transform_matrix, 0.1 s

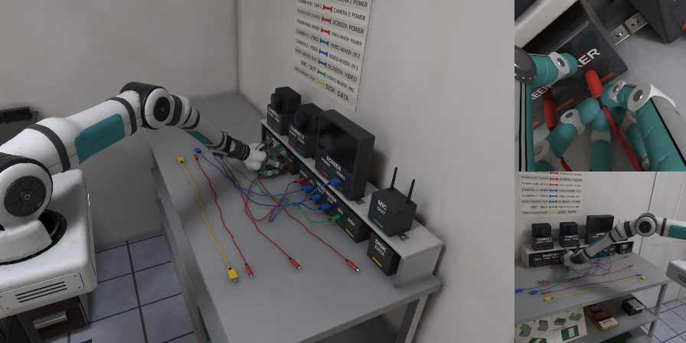R 789 427 38, 86 -5 -51, -51 -1 -86, 31, tips 0 -44 146, 11 0 146, 7 12 149, -7 11 149, -8 -1 146. Base. Camera 248 -626 755, 33 78 -53, 92 -40 0
matrix: -0.037 -0.509 0.860 0.789 -0.999 -0.007 -0.047 0.427 0.030 -0.861 -0.508 0.038; gripper: 0.031; thumb: 0.000 -0.044 0.146; index: 0.011 0.000 0.146; middle: 0.007 0.012 0.149; ring: -0.007 0.011 0.149; little: -0.008 -0.001 0.146
base: 0.000 0.000 0.000

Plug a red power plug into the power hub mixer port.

matrix: -0.043 -0.507 0.861 0.787 -0.999 -0.004 -0.052 0.424 0.030 -0.862 -0.506 0.036; gripper: 0.015; thumb: 0.000 -0.044 0.147; index: -0.001 0.002 0.139; middle: 0.004 0.006 0.146; ring: -0.005 0.006 0.146; little: 0.000 -0.005 0.143
